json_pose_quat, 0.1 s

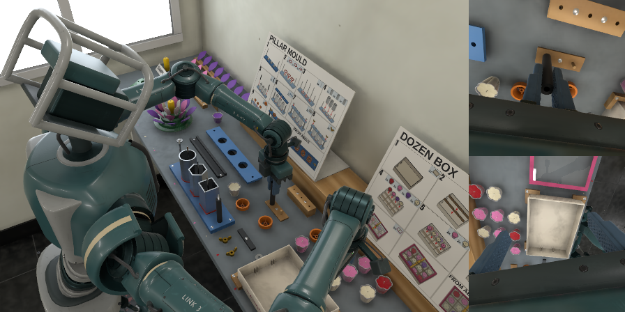R 395 -387 232, 0 0 -100, -94 -34 0, 110. L 509 9 74, 0 0 -100, 0 -100 0, 14. Base. Camera -9 -725 992, 35 66 -66, 88 -48 -1
{"right": {"position": [0.395, -0.387, 0.232], "rotation": [0.000, 0.819, -0.574, 0.001], "gripper": 0.110}, "left": {"position": [0.509, 0.009, 0.074], "rotation": [0.001, -1.000, -0.001, -0.001], "gripper": 0.014}, "base": [0.000, 0.000, 0.000]}

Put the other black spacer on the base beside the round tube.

{"left": {"position": [0.509, 0.009, 0.088], "gripper": 0.000}}
